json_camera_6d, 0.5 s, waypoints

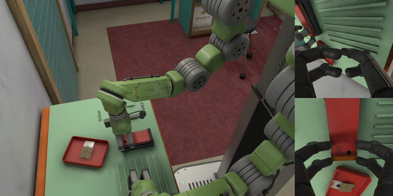R -80 154 934, 10 66 74, 21 71 -67, 40, tips 18 -28 131, 18 28 131, -18 31 133, -18 -30 132. L -40 280 769, -29 11 95, -1 99 -12, 0, tips 0 0 147, 18 -11 108, -18 -11 109, -18 11 109. Base. Camera 1664, -2 -68 -73
{"right": {"position": [-0.080, 0.154, 0.934], "rotation": [0.972, -0.227, 0.067, 0.212, 0.712, -0.670], "gripper": 0.040, "thumb": [0.018, -0.028, 0.131], "index": [0.018, 0.028, 0.131], "middle": [-0.018, 0.031, 0.133], "ring": [-0.018, -0.030, 0.132]}, "left": {"position": [-0.040, 0.280, 0.769], "rotation": [0.958, 0.040, 0.284, -0.006, 0.993, -0.118], "gripper": 0.000, "thumb": [0.000, 0.000, 0.147], "index": [0.018, -0.011, 0.108], "middle": [-0.018, -0.011, 0.109], "ring": [-0.018, 0.011, 0.109]}, "base": [0.000, 0.000, 0.000]}

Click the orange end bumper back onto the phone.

{"right": {"position": [-0.080, 0.157, 0.937], "rotation": [0.971, -0.229, 0.067, 0.213, 0.711, -0.670], "gripper": 0.049, "thumb": [0.018, -0.032, 0.132], "index": [0.018, 0.033, 0.132], "middle": [-0.018, 0.006, 0.118], "ring": [-0.018, -0.006, 0.118]}, "left": {"position": [-0.039, 0.280, 0.769], "rotation": [0.958, 0.040, 0.284, -0.007, 0.993, -0.119], "gripper": 0.001, "thumb": [0.001, 0.001, 0.147], "index": [0.018, -0.011, 0.108], "middle": [-0.018, -0.011, 0.109], "ring": [-0.018, 0.011, 0.108]}, "base": [0.000, 0.000, 0.000]}
